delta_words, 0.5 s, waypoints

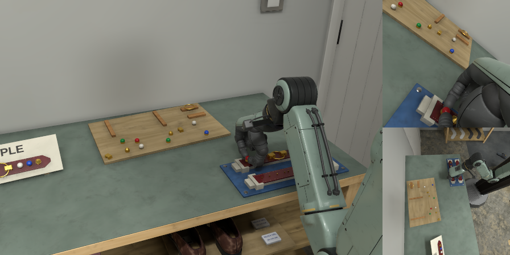R 145 521 782, 0 100 0, -35 0 94, 1, tips 22 41 129, 24 68 131, 8 52 84, -13 49 75. Base. Camera 1393, 0 48 88, 100 1 0

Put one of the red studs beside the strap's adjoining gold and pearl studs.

R down 3 tipaway 0 open 1t500501500i500499499m500500500r500500500 B500500501
